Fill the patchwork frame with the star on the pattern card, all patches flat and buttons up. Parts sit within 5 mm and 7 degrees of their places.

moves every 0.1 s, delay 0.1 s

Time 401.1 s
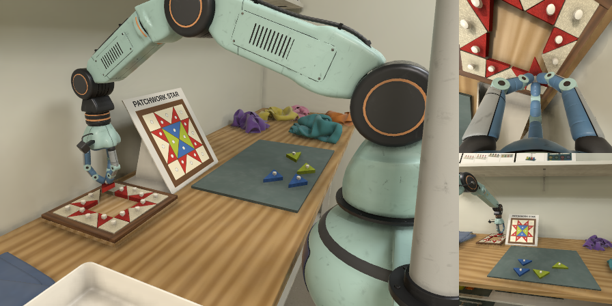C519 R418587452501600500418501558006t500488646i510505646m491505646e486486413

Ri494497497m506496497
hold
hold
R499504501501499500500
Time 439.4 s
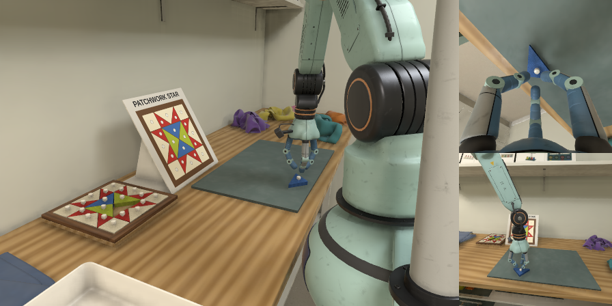C519 R556588478500600500505500600022t500481646i516509646m484509646e552451434

hold
R499507501
R498513502
R498516502
R499515501
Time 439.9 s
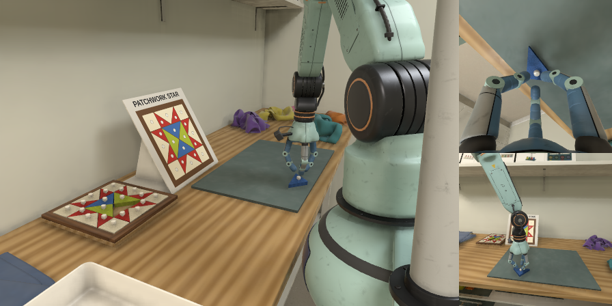C519 R556591479500600499505501600022t500481646i516509646m484509646e552453436

R500511500
R500506500
hold
hold
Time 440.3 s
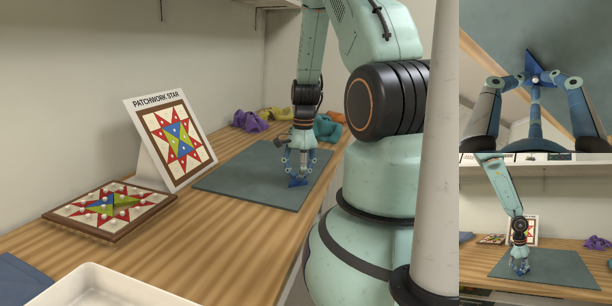C519 R556596479500600499505500600022t500481646i516509646m484509646e552456440

hold
Rt500505500i496498500m504498500
hold
Rt500505500i496498500m504498500
Rt500505500i496498500m504498500
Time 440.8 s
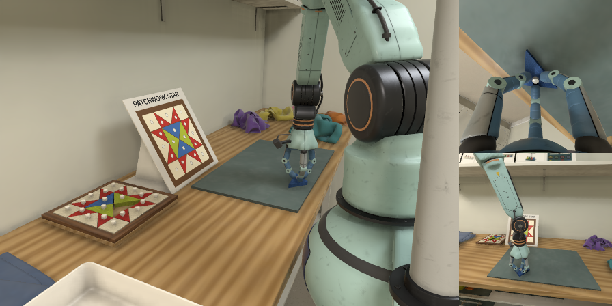C519 R556596479500600500505500600016t500485646i514508646m486508646e552456440

Rt500505500i496498500m504498500
Rt500505500i496497500m504498500
Rt500499500i501500500m502499500
Rt500504498i495497497m504497497
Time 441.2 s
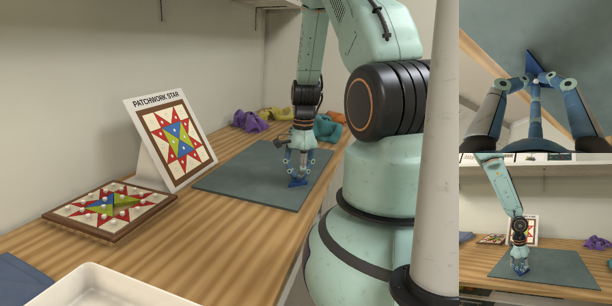C519 R556596479500600500505500600009t500488648i511507648m489506647e552456440

Rt500506496i492495495m507496495
Rt500506497i493496496m505497496
R500496500t500504498i495497497m504498498
R500487500
R498481499500498500500
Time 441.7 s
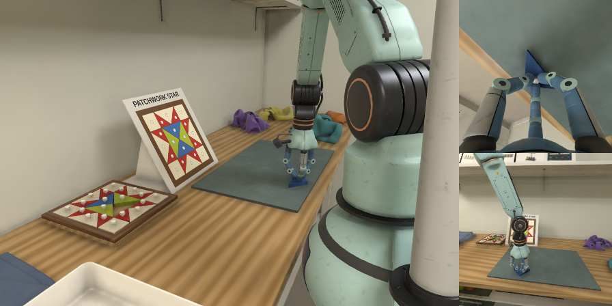C519 R556595479500600500505500600008t500489646i511507646m490506646e552455439

R494480498500495500500
R485482495500490500500
R476485491500483500500
R468489487500477500500
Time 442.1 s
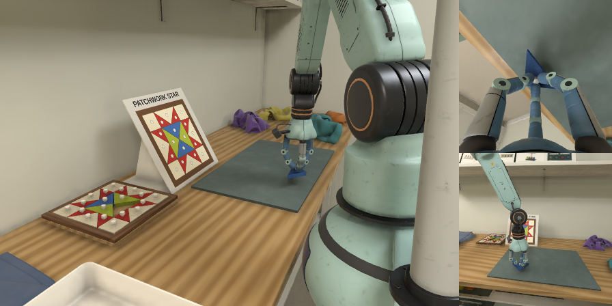C519 R553587478500600500497500600008t500489646i511507646m489506646e550450433

R462494485500472501500
R458498484499469501500
R457500484499469500500
R456500483500468500500t500504498i495496497m505497497
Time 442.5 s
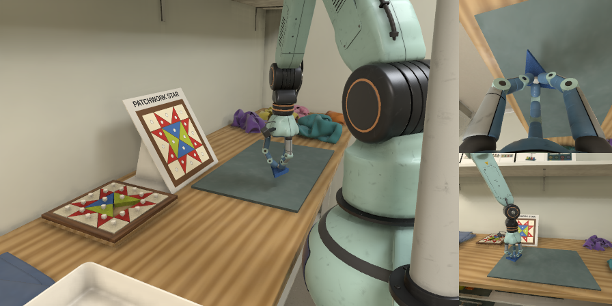C519 R537584472500600500458500591008t500489646i511507646m490506646e543447427

R456500483500468501500t500505498i494495497m506497497
R456500483499468501500
R457500483499468501500
R457500483500468501500i493495496m506496497
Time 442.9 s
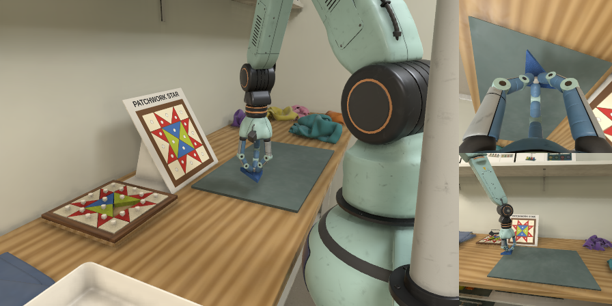C519 R517584465501600500421500561008t500489647i511507646m490506646e533447422

R457500484500469501500
R456500484500468500500t500506497
R456500483499468500500
R456500483499468501500
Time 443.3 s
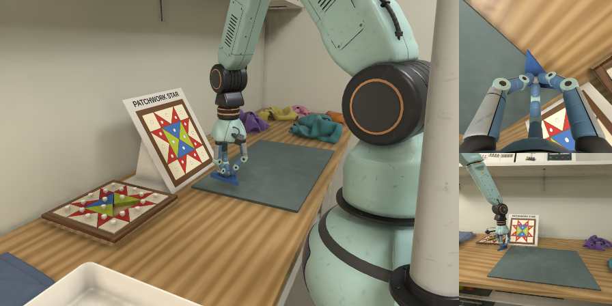C519 R498584458501600500402501518007t500489647i511506646m490506646e524449418

R457500484500468501500
R457500483500468501500
R457500483499469501500
R457500484499469500500
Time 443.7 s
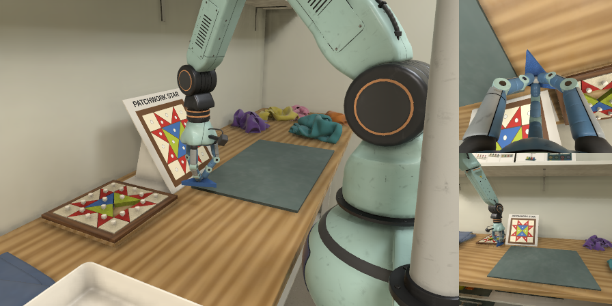C519 R479584451500600500405500469007t500489647i511506646m490506646e515452414

R456500484500468500500
R457500484500469501500
R457500483500468501500
R456500483500468501500
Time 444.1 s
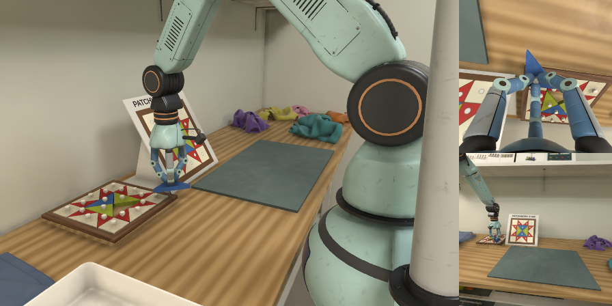C519 R460584445501600500429501429007t500489647i511506646m490506646e506456410

R456500483500468501500
R460501484499471500500
R465503486499475500500
R472506490500480501500
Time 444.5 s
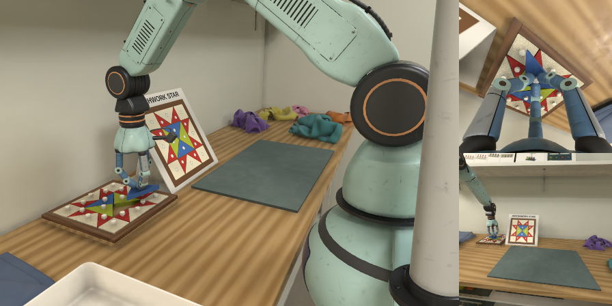C519 R441584438501600500469500405007t500489646i511506646m490506646e498463407

R482511494500487501500
R491511496500493501500
R497506498500497501500
hold
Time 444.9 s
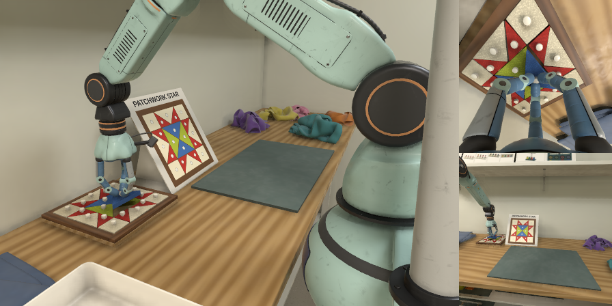C519 R433588435500600500491500400007t500489646i511506646m490506646e492469405

hold
hold
R500504501
R500508501
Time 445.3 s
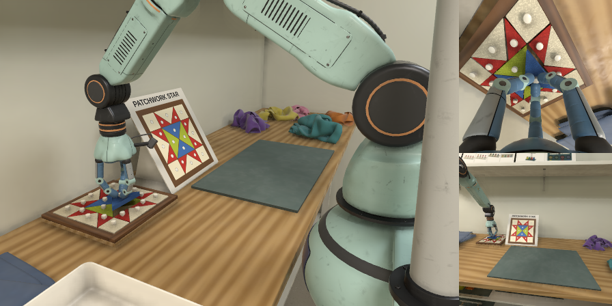C519 R433588434500600500491500400007t500489646i511506646m490506646e492469405

R500510501
R500510500
R500510500
R499508500
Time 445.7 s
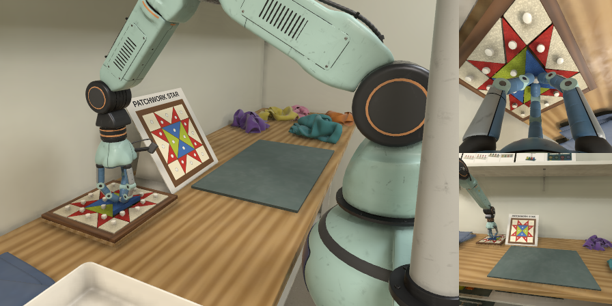C519 R433592435500600500491500400007t500489646i511506646m490506646e491471406

R500506500
R500505500
hold
hold
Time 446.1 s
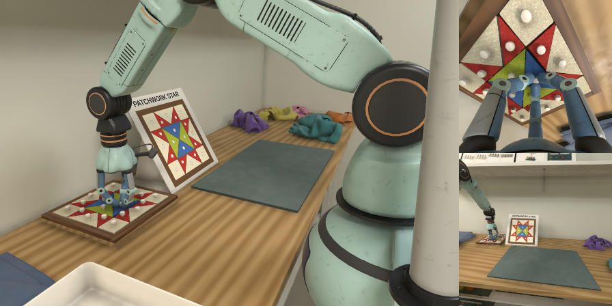C519 R432595435500600500491500400007t500489646i511506646m490506646e490473407

hold
Rt500504498i495496497m504498498
Rt500501499i498499499m501499499
Rt500499500i501501500m499501500
Rt500497500i503502500m497502500
Rt500495500i504502500m496502500
Rt500493500i506503500m494503500
Ri504502500m496502500
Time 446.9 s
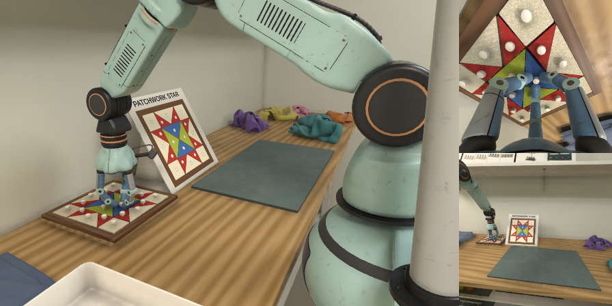C519 R432595435500600500491500400015t500485646i514508646m487508646e490473407

Ri502501500
R500499500t500499500
R500494500
R500486500
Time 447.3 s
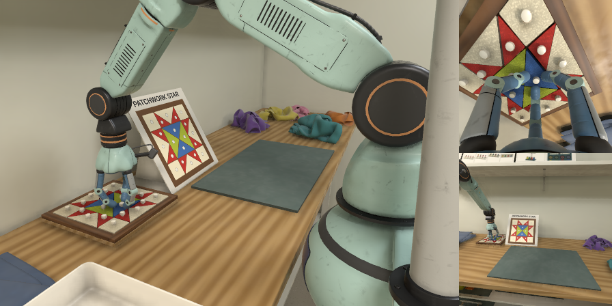C519 R432595435500600500491500400022t500481646i517510646m484509646e490473407

R500477500
R500468501500500499500
R500461501
R499457502
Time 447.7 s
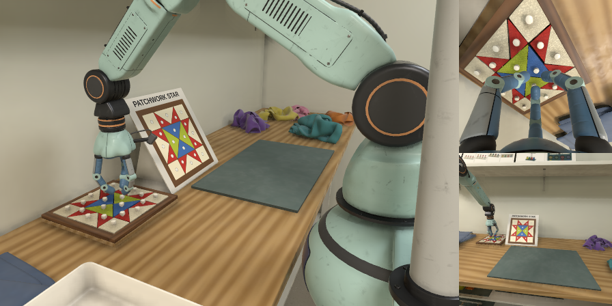C519 R432584435500600500491500400022t500481646i517510646m484509646e493468405

R499455503
R498456503
R498458504
R498460504
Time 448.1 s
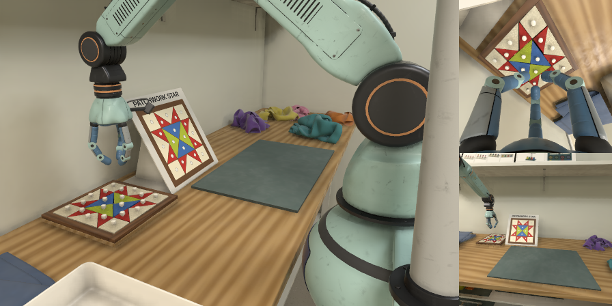C519 R432565436500600500491500400022t500481646i517510646m484509646e499459403

R498465504
R498471504
R498479504
R499487502
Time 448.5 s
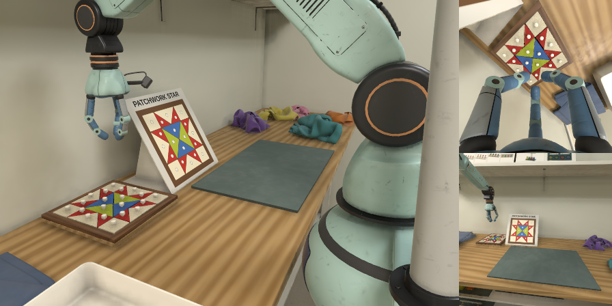C519 R431550438500600500491500400022t500481646i517510646m484509646e503455402

R499494501
hold
hold
hold
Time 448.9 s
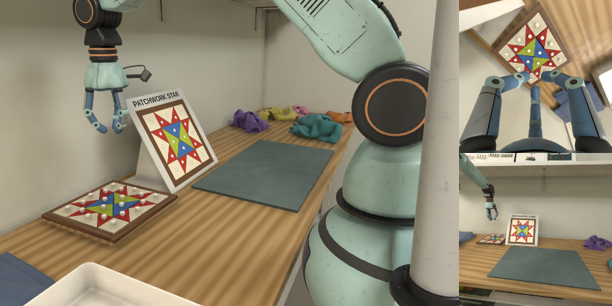C519 R431548438500600500491500400022t500481646i517510646m484509646e504455402

hold
hold
hold
hold
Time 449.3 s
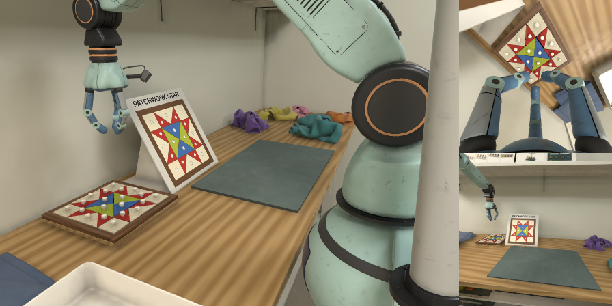C519 R431548438500600500491500400022t500481646i517510646m484509646e503455402

hold
hold
hold
hold
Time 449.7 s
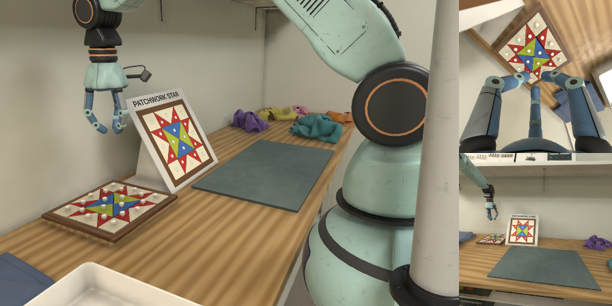C519 R431548438500600500491500400022t500481646i517510646m484509646e503455402

done
